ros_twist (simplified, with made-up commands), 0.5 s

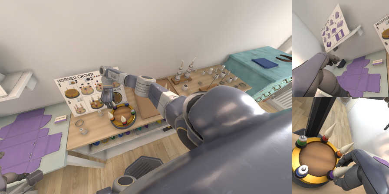R 549 -90 111, 0 0 -100, -77 64 0, 20, tips 15 28 125, 24 64 126, 6 62 126, -10 41 63, -21 39 58. L 400 329 264, 54 17 -83, -79 -24 -56, 96, tips 15 12 123, 21 -106 124, 4 -106 125, -13 -107 122, -28 -104 102. Base. Head -37 52. Camera 94 -45 696, 50 -37 -78, -60 -80 0

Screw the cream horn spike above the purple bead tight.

right_twist: {linear: {x: -0.001, y: -0.001, z: -0.002}, angular: {x: -0.01, y: 0.01, z: -1.21}}
right_gripper: {position: 0.005}
right_thumb: {thumb_x: 0.003, thumb_y: 0.009, thumb_z: -0.004}
right_index: {index_x: 0.000, index_y: -0.002, index_z: 0.000}
right_middle: {middle_x: -0.002, middle_y: -0.005, middle_z: -0.003}
right_ring: {ring_x: 0.000, ring_y: 0.000, ring_z: -0.007}
right_little: {little_x: -0.001, little_y: 0.000, little_z: -0.006}
left_twist: {linear: {x: 0.000, y: 0.000, z: 0.000}, angular: {x: 0.00, y: 0.00, z: 0.00}}
left_gripper: {position: 0.096}
left_thumb: {thumb_x: 0.000, thumb_y: 0.000, thumb_z: 0.000}
left_index: {index_x: 0.000, index_y: 0.000, index_z: 0.000}
left_middle: {middle_x: 0.000, middle_y: 0.000, middle_z: 0.000}
left_ring: {ring_x: 0.000, ring_y: 0.000, ring_z: 0.000}
left_little: {little_x: 0.000, little_y: 0.000, little_z: 0.000}
cmd_vel: {linear: {x: 0.000, y: 0.000}, angular: {z: 0.000}}
head: {pan: 0.00, tilt: 0.00}
